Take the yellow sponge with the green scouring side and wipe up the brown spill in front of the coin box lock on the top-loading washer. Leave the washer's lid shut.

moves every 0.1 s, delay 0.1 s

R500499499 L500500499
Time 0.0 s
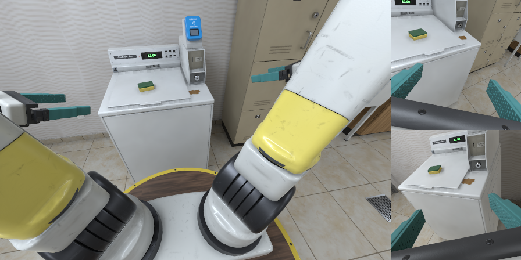C543 R560565396437544564574508567110e553483302 L411566350544545578587501451110e442480267

L501501504500499500500
L502503512499497500500
L504506524497495500500
L505509536496492500500
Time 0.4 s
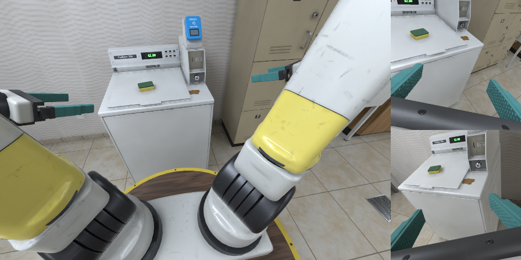C543 R560565396437544564574508567110e553483302 L412568356540547579589500454110e442480267

L506510543495491500500
L506511545495490501500
L506512547495489501500
L506512547495489500500
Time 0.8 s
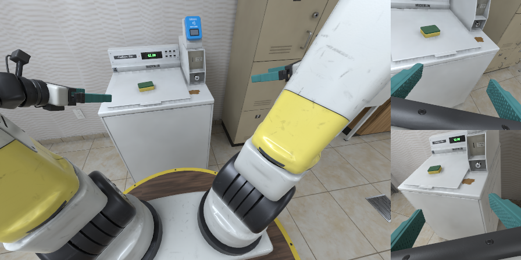C543 R560565396437544564574508567110e553483302 L415573376529553580595497468110e439480271

L507511547495489500500
L507511547495489501500
L507511547495489501500
L506511547495489501500
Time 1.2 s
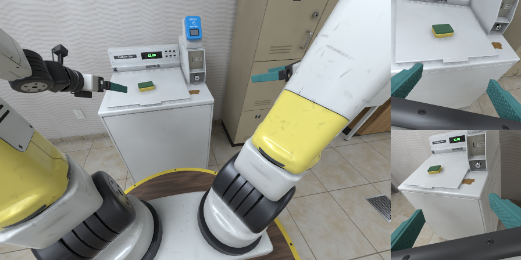C543 R560565396437544564574508567110e553483302 L418579398516560578598495483110e431481281

L506512547495489501500
L506511547495490500500
L506510547495490500500
L506510547496489501500
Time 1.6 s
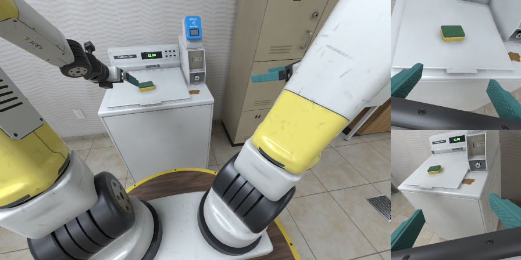C543 R565564397437544564573508567110e559482303 L425583417505566575600495497110e431483295

L507510547495489501500e494517547
L506510547495489500500e496520548
L505510547495489500500
L504511546494487501500
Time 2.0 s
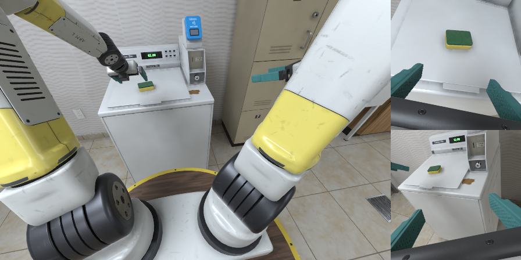C543 R564565396437544564574508567110e556484302 L428591441492573568599495516110e425495319

L502512543494486501500
L502512539494487501500
L500514539495491501500
L499517543498495500500
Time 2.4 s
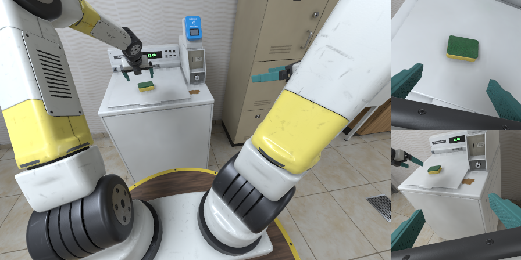C543 R564566396437544564574508567110e556484302 L429597459480579558594499533110e427508340

L496520543499496500500
L493521539499496501500
L491519530500497501500
L491514520500498500500
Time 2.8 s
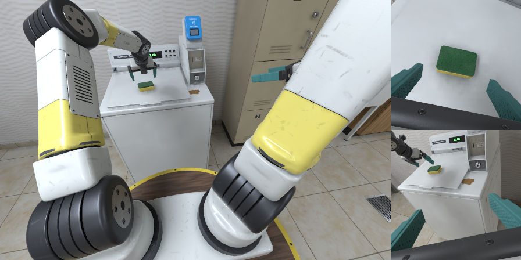C543 R564566396437544564574508567110e556484302 L427605475477580555592500538110e429521353

L494507510
hold
L499499500
hold
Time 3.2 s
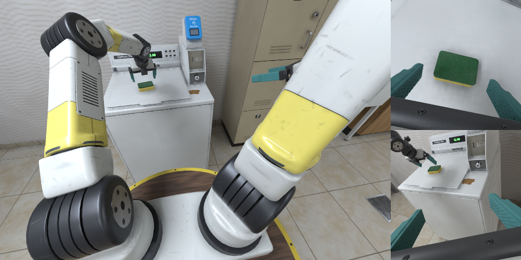C543 R564565396437544564574508567110e556484302 L425608479477581555592500539110e429529358

hold
hold
hold
L499498498
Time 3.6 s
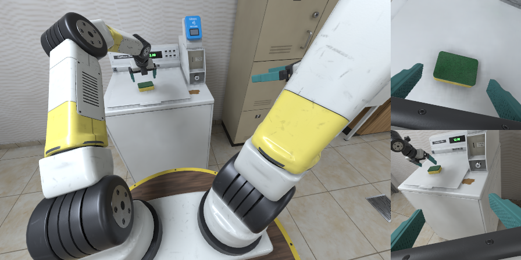C543 R564566396437544564574508567110e556484302 L425608479477580555592500539110e429529358

hold
hold
L499500499
L498507503
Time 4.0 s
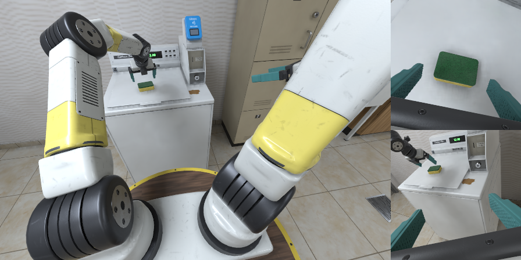C543 R564566396437544564574508567110e556484302 L425608479477580555592500539110e429529358

L497514507
L496522512
L495526515500501500500
L495524513
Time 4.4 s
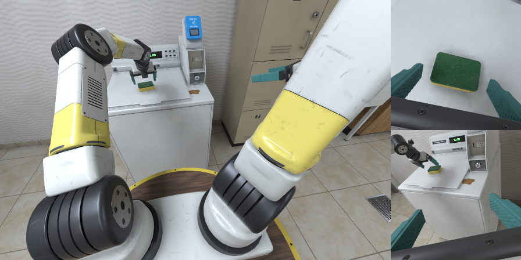C543 R564566396437544564574508567110e556484302 L423617485477581554592500539110e430538363

L495519510
L496515509
L496513507
L498507503
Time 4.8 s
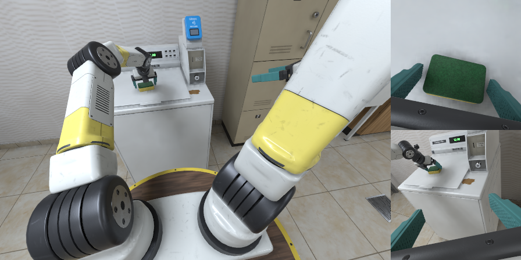C543 R564566396437544564574508567110e556484302 L422625489477581554592500539110e430546366

L499502500
hold
L499499498501500500466
hold
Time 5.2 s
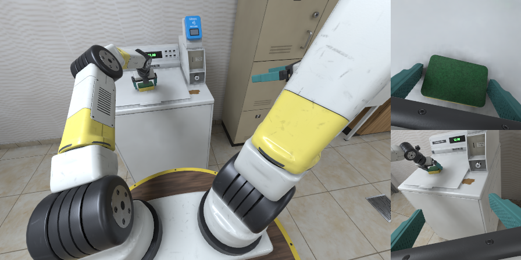C543 R564566396437544564574508567110e556484302 L421626490477580555592500539110e430548367

hold
hold
hold
hold
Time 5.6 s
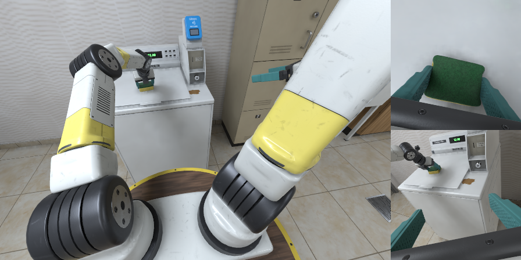C543 R564566396437544564574508567110e556484302 L421626490477580555592500539077e430547367

hold
hold
L503491498500502500500
L507481497500505500500
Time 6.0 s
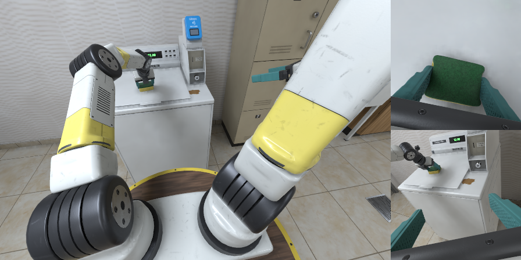C543 R564566396437544564574508567110e556484302 L421625489477580555592500538077e430547367

L517472495500508500500
L527469493500510500500
L535477491500513500500
L539489490500516500500
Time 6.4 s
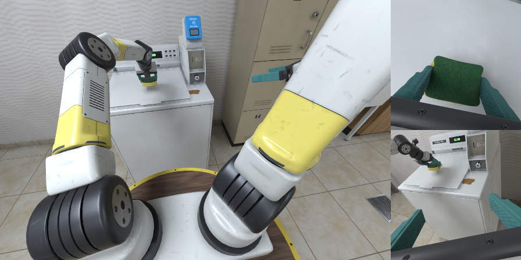C543 R564566396437544564574508567110e556484302 L433613487486580558597500522077e429538362

L544497488500516500500
L550498487500515500500
L554499486500514499500
L553499486500514499500
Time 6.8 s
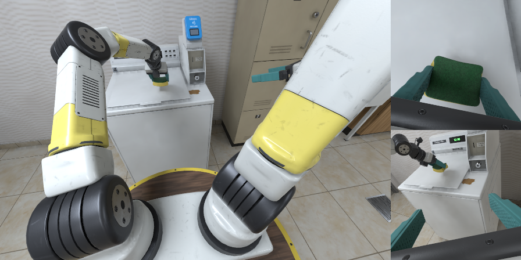C543 R564566396437544564574508567110e556484302 L455613482500580560600500499077e430533360

L551499486500514500500
L552499486500514500500
L553499486499514500500e511501503
L551500486499514499500e511503504
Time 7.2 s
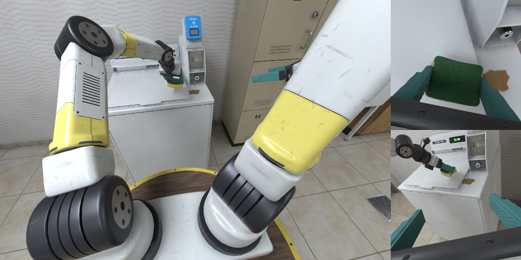C543 R564566396437544564574508567110e556484302 L478612476513580558597501478077e434531360

L546501487500515499500e506507505
L543503487500516500500
L542507488500513500500
L540509488500509499500
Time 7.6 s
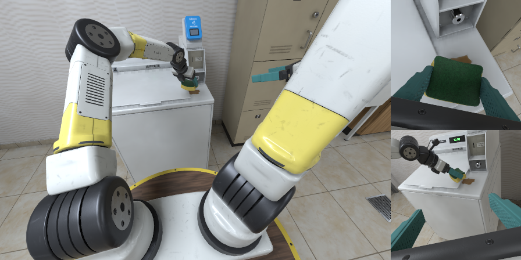C543 R564566396437544564574508567110e556484302 L499614471525580554590500457077e437534362

L532510490500507499500
L520507493500505500500
L509504496500503500500
hold
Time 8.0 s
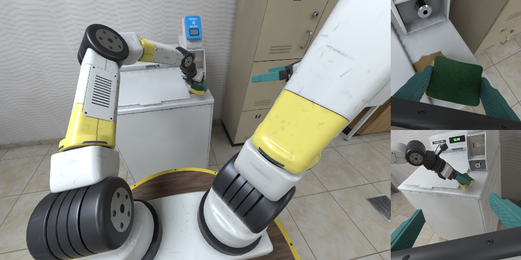C543 R564566396437544564574508567110e556484302 L509618469529581551587500450077e440536364

hold
hold
L499507501
L499515503
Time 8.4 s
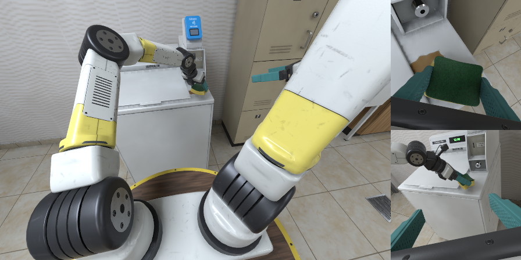C543 R564566396437544564574508567110e556484302 L509618469530580551586500450077e440536364

L498522505
L497523507
L494516512
L491507516
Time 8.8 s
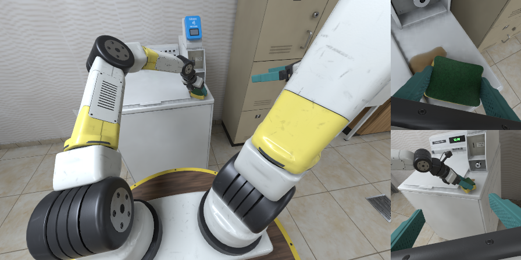C543 R564566396437544564574508567110e556484302 L508628473530580551586500450077e441545368

L489504520501499500500
L491502522
L493501523
L493500523500500500500
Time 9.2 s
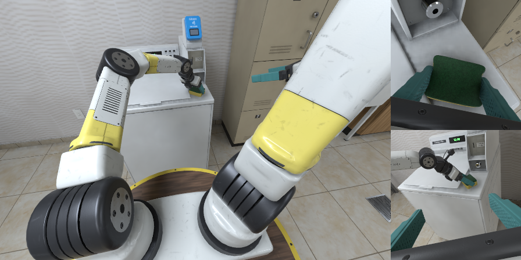C543 R564566396437544564574508567110e556484302 L505629482530580552587500450077e443552371

L494501520
L495501515
L498500501
L501500488
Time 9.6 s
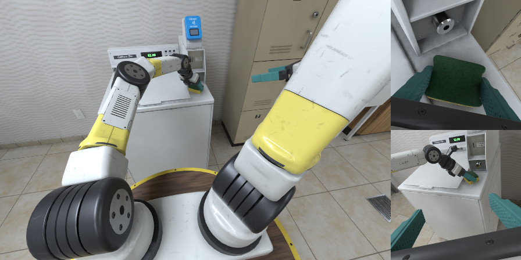C543 R564566396437544564574508567110e556484302 L503629489530580551587499450077e449562373

L503500479
L504501475
L504501474
L505500473
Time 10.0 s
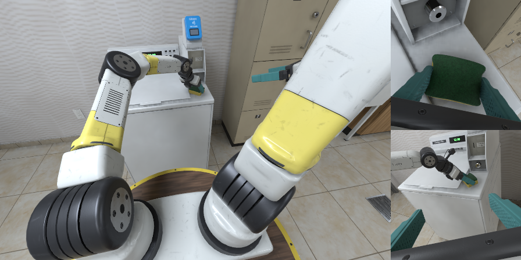C543 R564566396437544564574508567110e556484302 L505629481530580553587500450077e443554371

L505499473
L504495476
L504483482
L504472489
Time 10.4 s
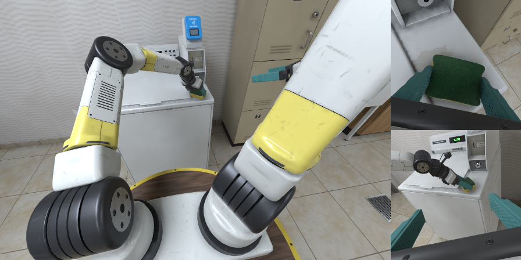C543 R564566396437544564574508567110e556484302 L507626470530580552587500450077e440541366

L504472493
L503481495
L501490497
hold
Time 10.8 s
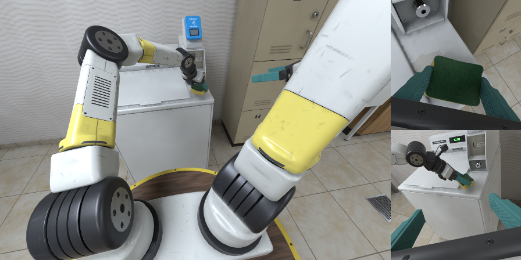C543 R564566396437544564574508567110e556484302 L509618469530580552587500450077e440536364

hold
hold
L491495501500498500500e501497499
L481492503500495500500
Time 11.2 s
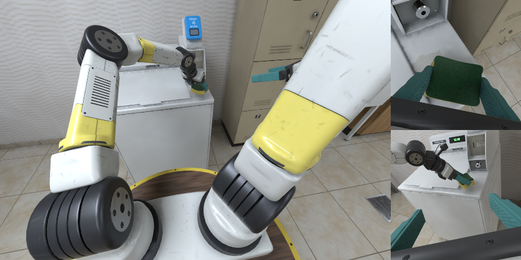C543 R564566396437544564574508567110e556484302 L507617469529580552587500451077e440536364

L470489506500494500500
L461490508500492500500
L458491509500489500500
L459495509500486500500
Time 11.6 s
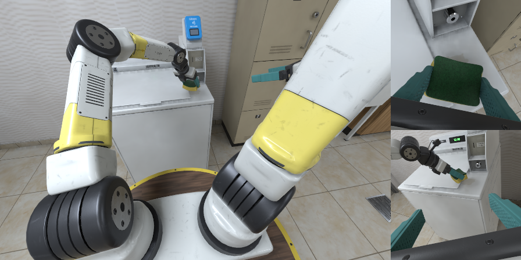C543 R564566396437544564574508567110e556484302 L492613473522580555593500463077e435532361

L455497510500485500500
L451499511500486500500
L449500511500487500500
L449499511500487500500
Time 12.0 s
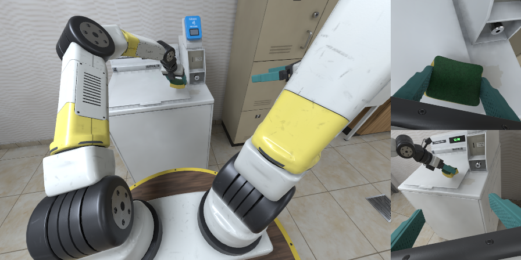C543 R564566396437544564574508567110e556484302 L471613478510580559599500484077e432531360

L449499511501486501500
L449499511501486501500
L449498511500486500500
L448499511500486500500
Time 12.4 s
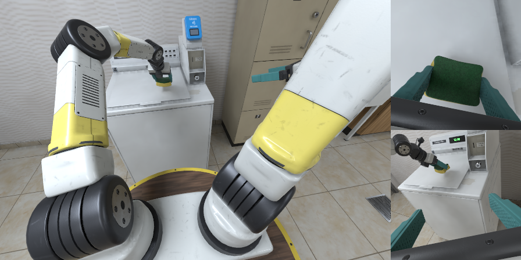C543 R564566396437544564574508567110e556484302 L448613484497580559600500505077e429534360

L453500510500486500500
L458502508500486500500
L466506506501488501500
L473510505501491501500
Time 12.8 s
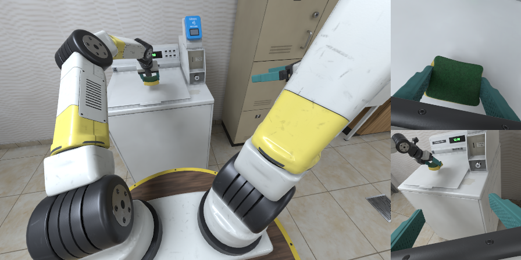C543 R564566396437544564574508567110e556484302 L430614488485580558597500525077e428539363

L479517503500492500500
L483522502500492500500
L489522501500493501500
L493517500501495501500
